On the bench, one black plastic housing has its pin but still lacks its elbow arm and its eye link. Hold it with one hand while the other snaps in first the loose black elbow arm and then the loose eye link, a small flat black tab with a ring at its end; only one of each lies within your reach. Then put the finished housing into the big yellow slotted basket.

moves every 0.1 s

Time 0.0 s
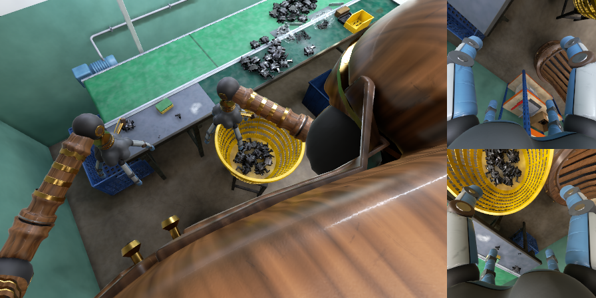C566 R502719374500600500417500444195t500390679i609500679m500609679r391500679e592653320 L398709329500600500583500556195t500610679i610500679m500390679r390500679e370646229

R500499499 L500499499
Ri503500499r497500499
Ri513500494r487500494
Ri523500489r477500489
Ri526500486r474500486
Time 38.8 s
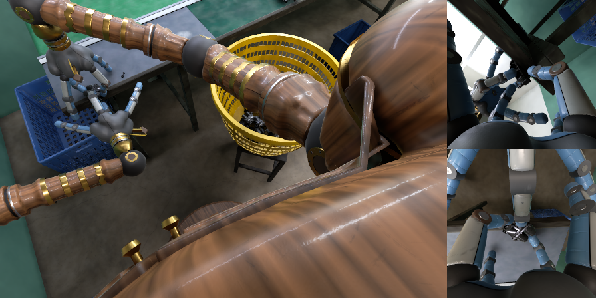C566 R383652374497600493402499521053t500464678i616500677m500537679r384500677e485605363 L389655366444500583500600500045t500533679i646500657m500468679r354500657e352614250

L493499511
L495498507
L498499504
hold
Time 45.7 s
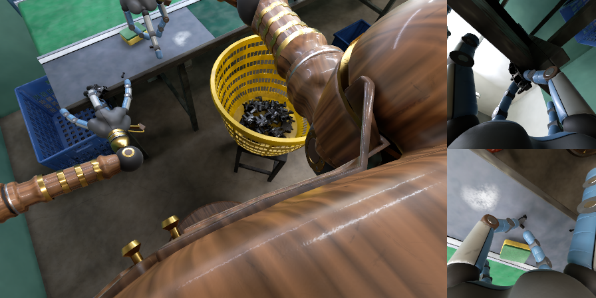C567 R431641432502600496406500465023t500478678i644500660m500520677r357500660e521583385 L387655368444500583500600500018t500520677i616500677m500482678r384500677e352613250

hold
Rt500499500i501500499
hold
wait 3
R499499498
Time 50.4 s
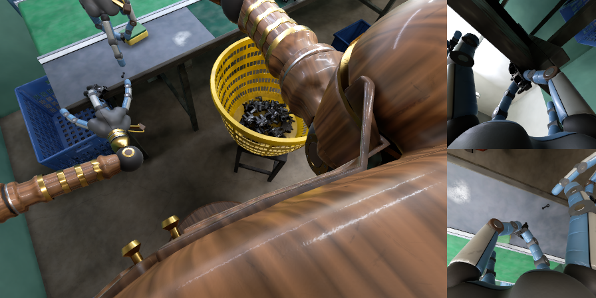C566 R409628412500600509401501489006t500487678i617500677m500513678r384500677e511579383 L387654369444500583500600500018t500519677i616500677m500482678r384500677e352613250

R459500458507513501500e466499488
R459500458506512502500
R459499459507512502500
R460501460507512502500
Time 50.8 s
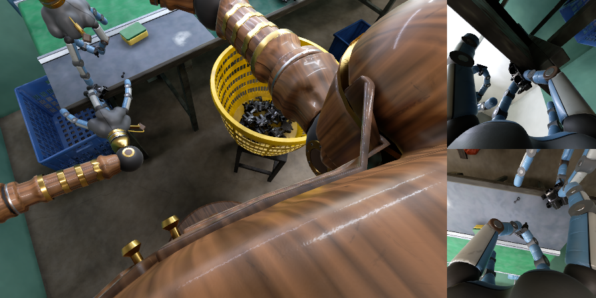C566 R391628394501598520400499508006t500487678i616500677m500513678r384500677e495579377 L387655369444500583500600500018t500520677i616500677m500482678r384500677e352613250

R465513464506510501500
R474526472505508501500e471510482
R486535485503505501500e486514488 Le500498502
R497536495
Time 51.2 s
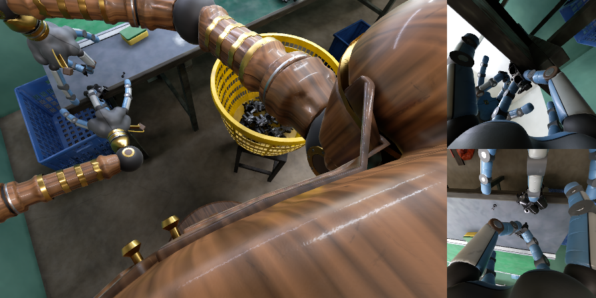C566 R381640385503597525402498519006t500487678i616500677m500513678r384500677e484583370 L387655369444500583500600500018t500520677i616500677m500482678r384500677e352613251

R502530500
R502522501
R501511500
hold
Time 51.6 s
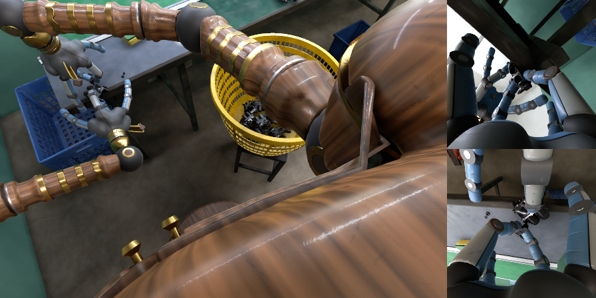C566 R381649385502597525402497519006t500487678i616500677m500513678r384500677e484589369 L387655369444500583500600500018t500519677i616500677m500482678r384500677e352613251

hold
hold
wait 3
R503499501
hold
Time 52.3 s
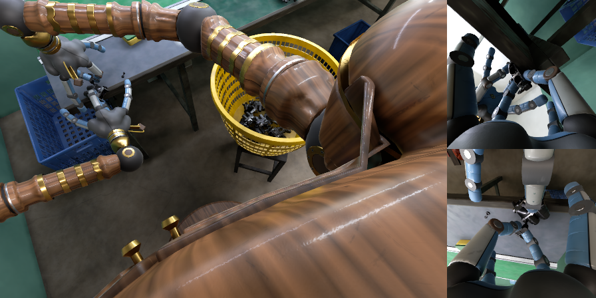C566 R382648385502597525402497519006t500487678i616500677m500513678r384500677e485589369 L387655369444500583500600500018t500520677i616500677m500482678r384500677e352613251

hold
hold
R502501499
R503503500500499500500
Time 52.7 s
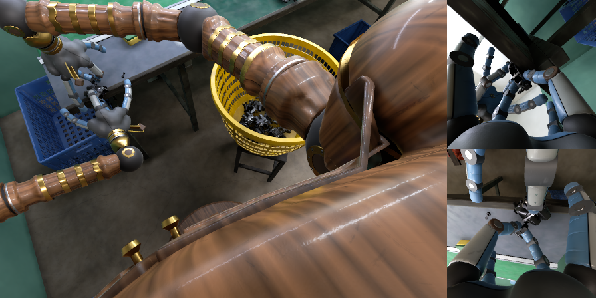C566 R382649385502597525402497518006t500487678i616500677m500513678r384500677e485589369 L387655369444500583500600500018t500520677i616500677m500482678r384500677e352613251

R503504500
R502504500
R501505499
R501506500
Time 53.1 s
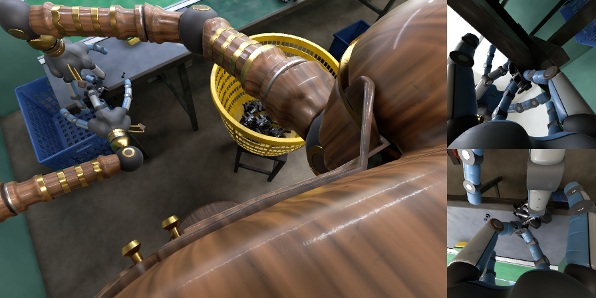C566 R382651385502597525402497518006t500487678i616500677m500513678r384500677e485590369 L387655369444500583500600500018t500519677i616500677m500482678r384500677e352613251

hold
hold
hold
R502502500
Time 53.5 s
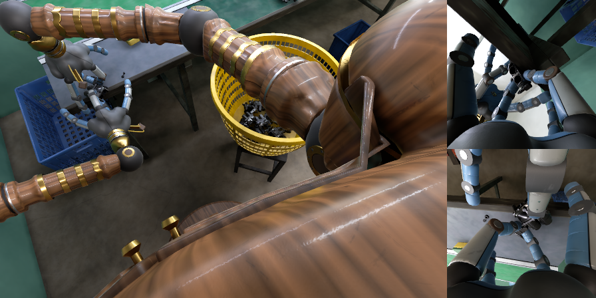C566 R383652385502597525402497518006t500487678i616500677m501513678r384500677e486591369 L387655369444500583500600500018t500519677i616500677m500482678r384500677e352613251

R501504500
R501505500
R501507499
R502509500 L501500499
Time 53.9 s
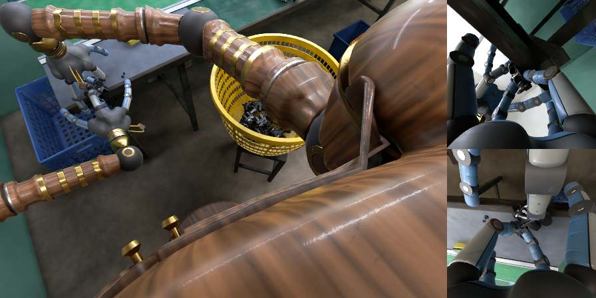C566 R382652385502597525402497518006t500488678i616500677m501513677r384500677e485591369 L386655369444500583500600500018t500519677i616500677m500482678r384500677e351613251

R502511500
R501512500
R501511500
hold
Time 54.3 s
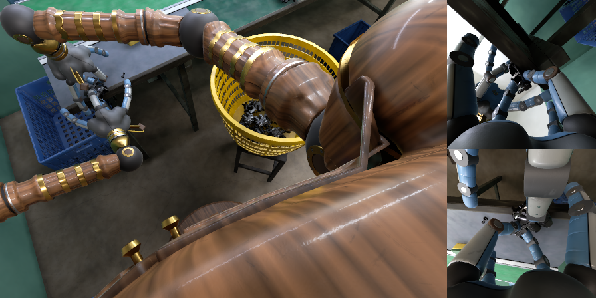C566 R382654386501597525402497518006t500488678i616500677m500513677r384500677e485592369 L386655369444500583500600500018t500519677i616500677m500482678r384500677e351613251

hold
hold
R502507500
R502504500e499499500
R502500500e499496501
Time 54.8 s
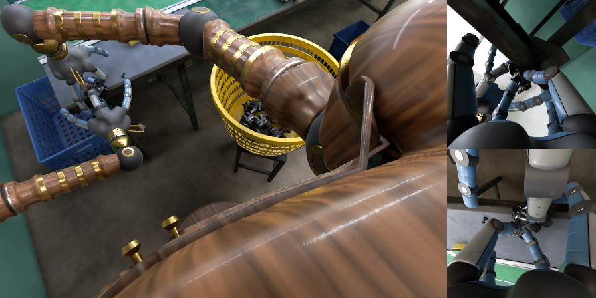C566 R382653385502597526402497518006t500488678i616500677m500513677r384500677e485592369 L386655369444500583500600500018t500519677i616500677m500481679r384500677e351613251

R501497500
R501495500
R501495500
hold
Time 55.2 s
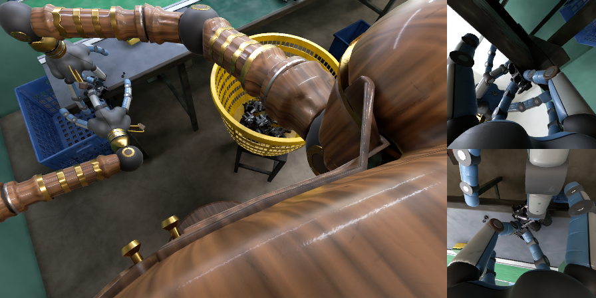C566 R383652385502597525402497518006t500487678i616500677m501513677r384500677e486590369 L387654369444500583500600500018t500519677i616500677m500482678r384500677e352613251

hold
hold
R502499500
R502501500t500518489i499500500m499475483
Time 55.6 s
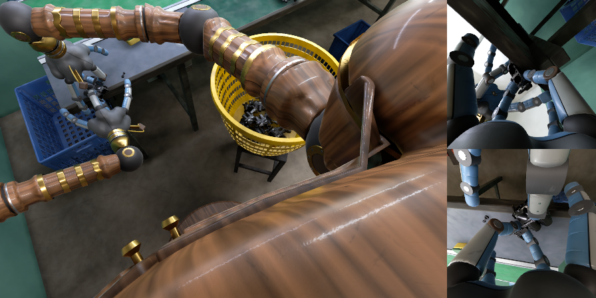C566 R383652385502597525402497518006t500487678i616500677m501513677r384500677e486590369 L387655369444500583500600500018t500519677i616500677m500482678r384500677e352613251

Rt500506497m500491495
Rt500499500i501500500m500501500
Ri501500500m500501500
Rt500499499m500501499
Rt500498499m500502499
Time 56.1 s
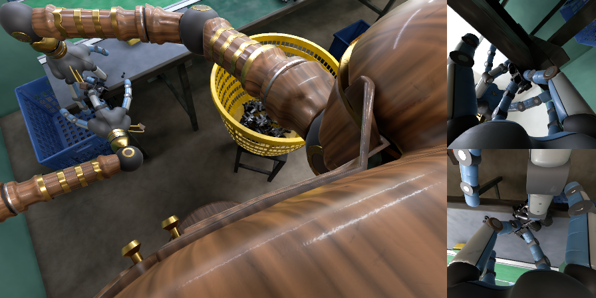C566 R383652385502597525402497518011t500485679i617500677m501515678r384500677e486591369 L387655369444500583500600500018t500519677i616500677m500482678r384500677e352613251

Rt500498499
Rm500502500
R501498499t500498500i503500498r496500498
R501492500t500498501i515500491m500502501r484500491
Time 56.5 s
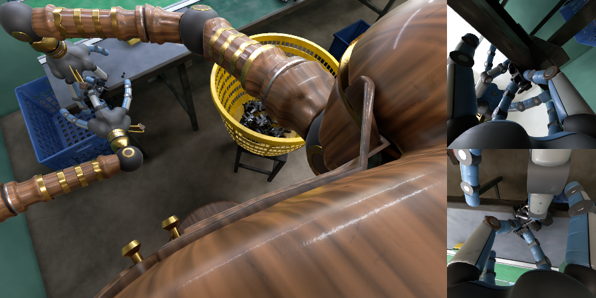C566 R383652385502597525402497518015t500482678i618500676m501517677r382500677e486591369 L387655369444500583500600500018t500519677i616500677m500482678r384500677e352613251

R501483502499500500500t500498501i521500487m499502501r483500490
R502475506494500500500i519500488r483500490
R503470509488501501500i514500490r484500489
R503472509486501502500i510500492m500501501r488500490
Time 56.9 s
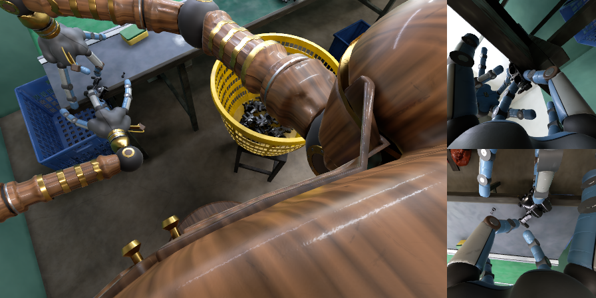C566 R383641388501599514402498519018t500481678i640500663m500519678r360500663e486586371 L387655369444500583500600500018t500519677i616500677m500482678r384500677e352613251

R503478508488501501500r494500494
R502484506490501501500i504500496r495500496
R501488504493500501500i502500498
R501493502r495500496
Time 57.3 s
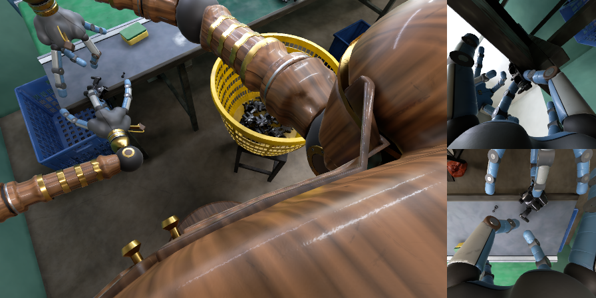C566 R383635390500600500402500519019t500481679i645500658m500520679r358500661e485583371 L387655369444500583500600500018t500519677i616500677m500482678r384500677e352613251

R501497500499500500500r495500496
Ri501500500r497500497
hold
Rr498500498
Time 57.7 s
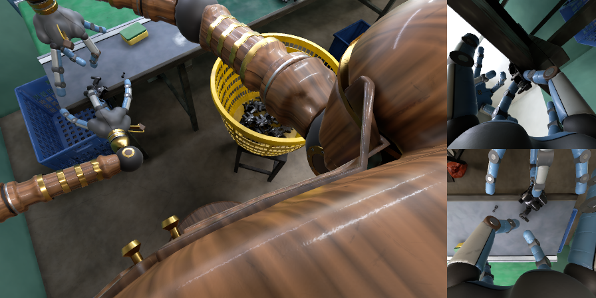C566 R383635390500600500402500519019t500481679i647500657m500520679r357500660e485583371 L387655369444500583500600500018t500519677i616500677m500482678r384500677e352613251

Rr496500497
Rt500495502m500504502
Rt500473508m500526507r497500497
Rt500441508m500558507r499500499
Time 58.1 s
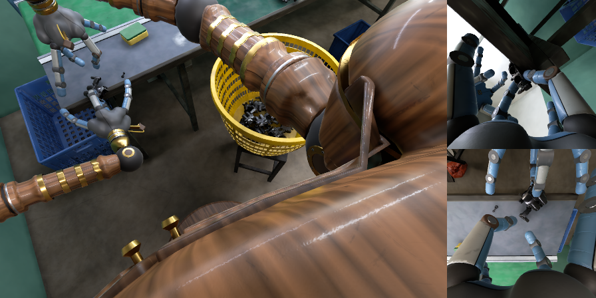C566 R383635390500600500402500519048t500465684i646500658m500533684r354500657e485583371 L387655369444500583500600500018t500519677i616500677m500482678r384500677e352613251

Rt500424500m500576500
Rt500440494m500567493
Rt500463491
Rt500484495
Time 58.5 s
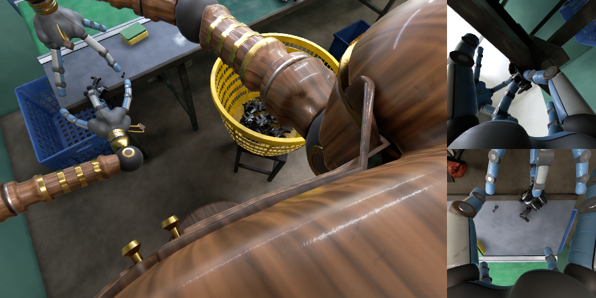C566 R383635390500600500402500519194t500393680i646500658m500606680r353500657e485583371 L387655369444500583500600500018t500519677i616500677m500482678r384500677e352613251

hold
hold
R503499501t500502500m500500499
R513500505t500515500m500494500e509499506
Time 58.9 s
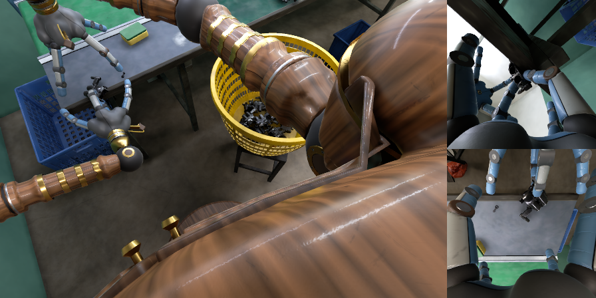C566 R384635390500600500402500519195t500390679i646500658m500609679r354500657e485583371 L387655369444500583500600500018t500519677i616500677m500482678r384500677e352613251

R525500511500499500500t500514500m500488500
R540501519t500511499m500488500
R547505523500498500500t500506500m500489500
R535518518t500505500m500489500
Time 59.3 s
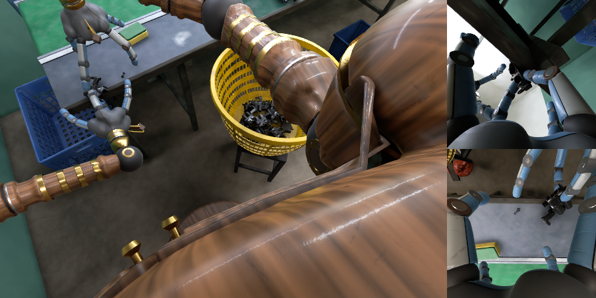C566 R400637399499600501401499517169t500406679i646500658m500594679r354500657e499586378 L386655368444500583500600500018t500519677i616500677m500482678r384500677e351613251

R518531508t500505500m500488500e514517501
R506531501t500505500m500488500e504513498
R502524499t500507500m500488500
R500512499t500508500m500488500
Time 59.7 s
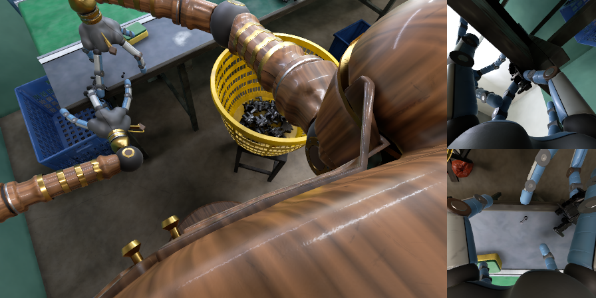C566 R403649400500600500401500517147t500413679i646500657m500580679r354500657e504593378 L387655369444500583500600500018t500519677i616500677m500482678r384500677e352613251

Rt500508500m500488500
Rt500508500m500488500
Rt500508500m500488500
Rt500508500m500488500
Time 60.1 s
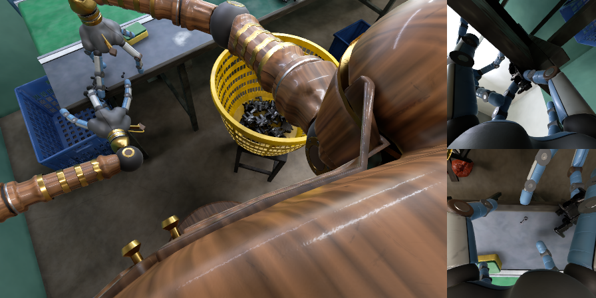C566 R403649400500600500401500517123t500423679i646500657m500566679r354500657e504593378 L387655369444500583500600500018t500519677i616500677m500482678r384500677e352613251

Rt500508500m500488500
Rt500509500m500488500
Rt500511500m500488500
Rt500512500m500488498
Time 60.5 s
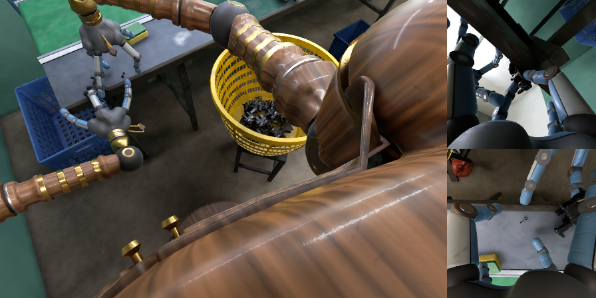C566 R403649400500600500401500517100t500433679i646500657m500553679r354500657e504593378 L387655369444500583500600500018t500519677i616500677m500482678r384500677e352613251

Rt500512500m500488494
Rt500512500m500488490
R500500499t500513500m500489488
Rt500513496m500488490
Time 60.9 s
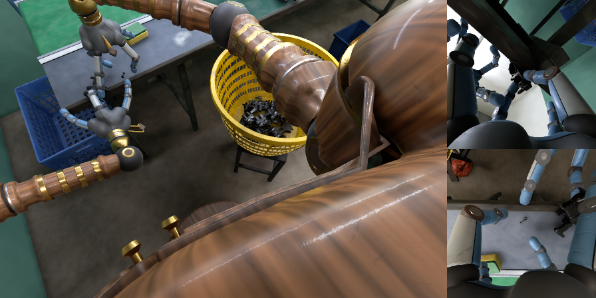C566 R402649399500600500401500517066t500451679i646500657m500536667r354500657e504593378 L387655369444500583500600500018t500519677i616500677m500482678r384500677e352613251

Rt500513491m500489494
Rt500511488m500490497
Rt500511488
Rt500511492m500494499
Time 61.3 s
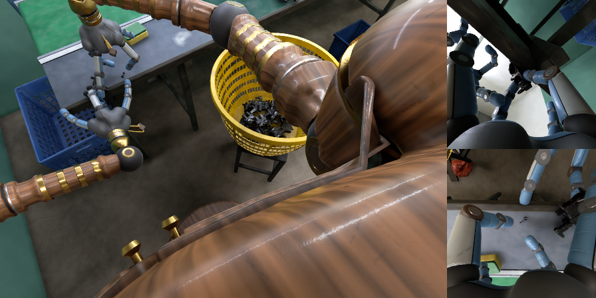C566 R402649399500600500401500517039t500466665i646500657m500525663r354500657e504593378 L387655369444500583500600500018t500519677i616500677m500482678r384500677e352613251

Rt500508496m500495500
R501499499t500506499m500495500
Rt500504500
Rt500504500
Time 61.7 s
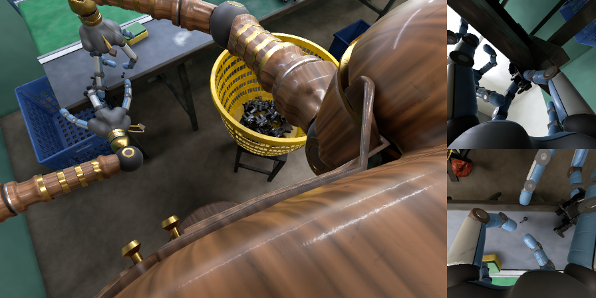C566 R403649399500600500401500517026t500474663i646500657m500520663r354500657e504593378 L387655369444500583500600500018t500519677i616500677m500482678r384500677e352613251

Rt500505500
Rt500503498m500497498r501500501
Rt500507495i497500503m500489493r506500505
Rt500502499i499500500m500498499r501500501
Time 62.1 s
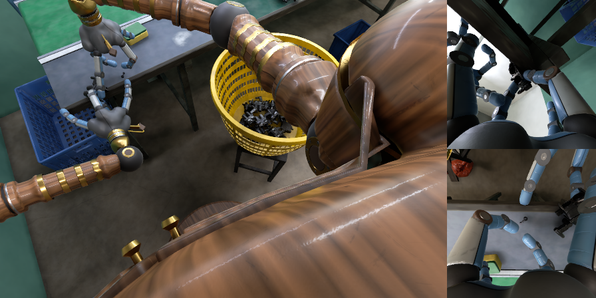C566 R403649399500600500401500517014t500480660i645500658m500515659r356500659e504593378 L387655369444500583500600500018t500519677i616500677m500482678r384500677e352613251

Rt500505498i497500502m500494496r504500503
R501500499t500499503i502500498m500506504r497500498
R502505499500504500500
R502510498500507500500
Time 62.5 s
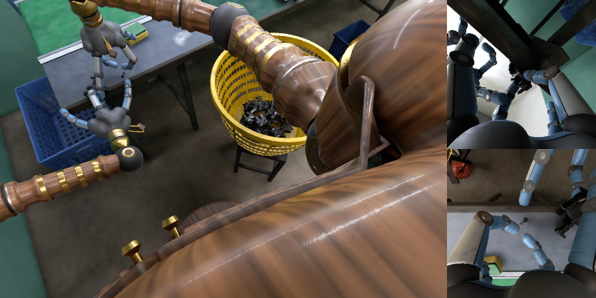C566 R403651399500600500402500521018t500481662i646500657m500518662r354500658e504594378 L387655369444500583500600500018t500519677i616500677m500482678r384500677e352613251

R503516498500508500500
R503517498500508500500
R502513499
R501506499
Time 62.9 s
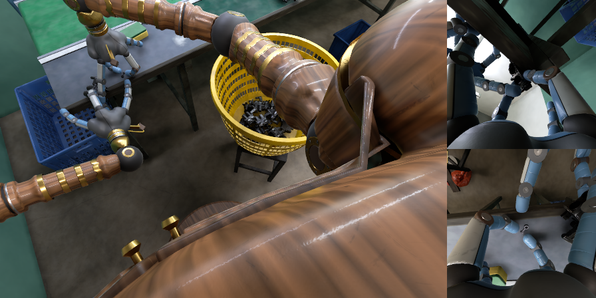C566 R403657399500600500404500529019t500480663i646500657m500519663r354500658e505598376 L387655369444500583500600500018t500519677i616500677m500482678r384500677e352613251

hold
R500500499
Rt500503500m500497500
R501499500t500505500m500495500
hold
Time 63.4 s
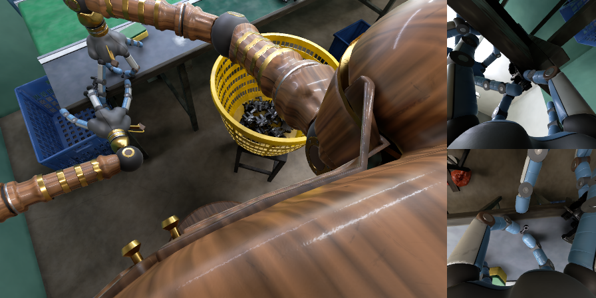C566 R403658399500600500404500529015t500483663i646500657m500517663r354500658e505599376 L387655369444500583500600500018t500519677i616500677m500482678r384500677e352613251

Rt500505500m500495500
Rt500505500m500495500
Rt500505500m500495500
Rt500505500m500495500
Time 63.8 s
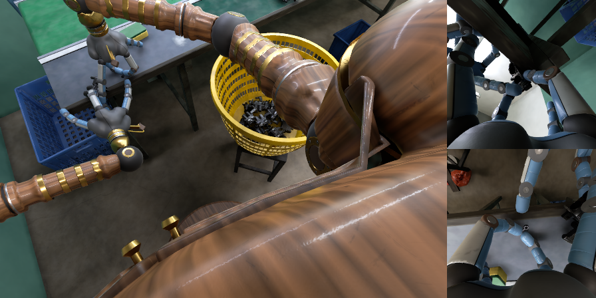C566 R403658399500600500404500529002t500490663i646500657m500511663r354500658e505599376 L387655369444500583500600500018t500519677i616500677m500482678r384500677e352613251

Rt500505500m500495500
Rt500501499i499500501m500498498
Rt500502497i494500505m500495495r504500503
Rt500502496i493500506m500494494r507500506
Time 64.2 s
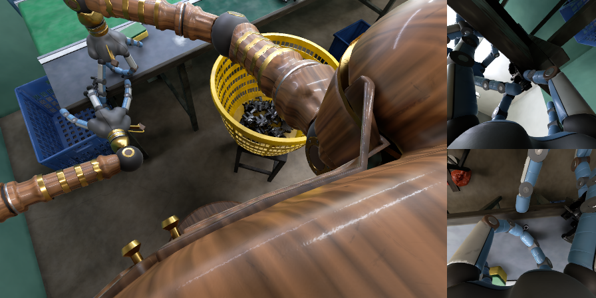C566 R403658399500600500404500529000t500490663i643500660m500510663r356500659e505599376 L386655369444500583500600500018t500519677i616500677m500482678r384500677e352613251

Rt500504497i492500506m500494496r508500506
Ri492500506m500493496r508500506
Ri492500506r508500506
Ri492500506r508500505
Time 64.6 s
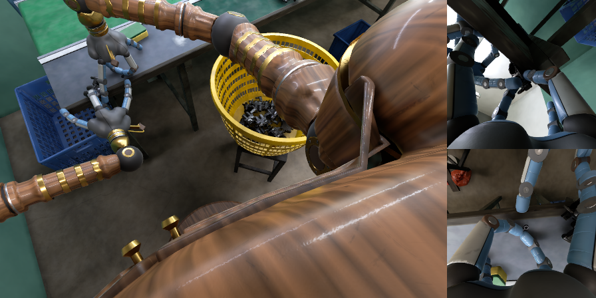C566 R403657399500600500404500529000t500490663i635500666m500510663r364500665e505599376 L386655369444500583500600500018t500519677i616500677m500482678r384500677e352613251

R502499499i492500505r508500505
R506496500i492500505r508500505
R509488500t500505497i492500505r508500505
R509471501i492500505r508500505e505487506
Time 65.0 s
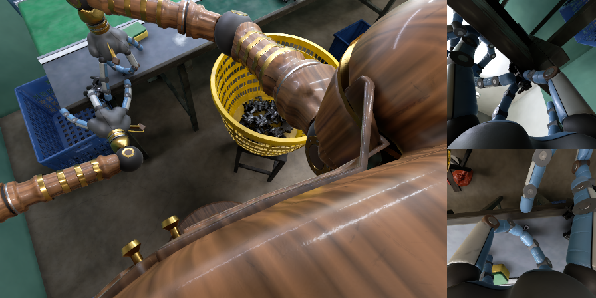C566 R406654399500600500404500529000t500490663i625500673m500510663r372500671e507598377 L387655369444500583500600500018t500519677i616500677m500482678r384500677e352613251

R506456500500502500500i491500504r508500505e501479507
R500454495500507501500i494500503r509500504e496475507
R493463489499513501500i496500502r508500504e491473505
R486480483498522500500i497500501r506500503e485483499
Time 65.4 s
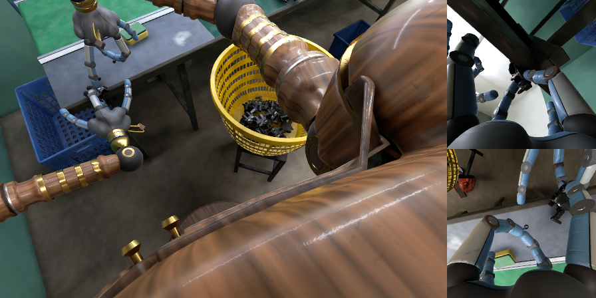C566 R404637396499600500410499543000t500491663i618500676m500510663r382500676e507588380 L386655369444500583500600500018t500519677i616500677m500482678r384500677e351613251

R481493478498530500500
R480500475498533501500e480506491
R481501475499533501500e485497494
R483508478499530501500e487498495
